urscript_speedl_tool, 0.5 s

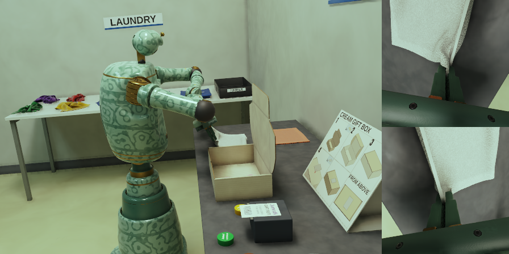R 69 572 1776, 40 92 0, 92 -40 1, 3. L 65 572 1980, 39 92 1, -92 39 -1, 3. Base. Camera 638, -2 27 96, 100 8 0

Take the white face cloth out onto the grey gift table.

speedl(in_tool([-0.001, -0.061, 0.023, -0.02, 0.00, 0.00]), a=5) # right
rq_move(254) # right
speedl(in_tool([0.001, 0.061, 0.024, 0.02, 0.00, -0.01]), a=5) # left
rq_move(254) # left
set_base([0.000, 0.000, 0.000])
